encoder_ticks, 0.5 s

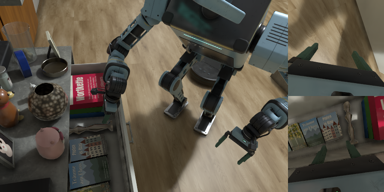R joints 64 34 -36 109 19 -98 84, 546 -283 322, 22 -22 -95, -72 -70 0, 62. L joints 8 39 2 134 35 -64 26, 369 298 316, 35 -24 -91, 0 -97 25, 110. Torso joints 28. Camera 1078 227 1214, -61 -34 -71, -56 83 8
2777,2439,1635,3290,2269,931,3003,62,2143,2493,2070,3574,2447,1319,2346,110,28

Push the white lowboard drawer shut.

2855,2319,1501,3355,2107,760,3084,62,2142,2494,2071,3576,2448,1318,2347,110,27
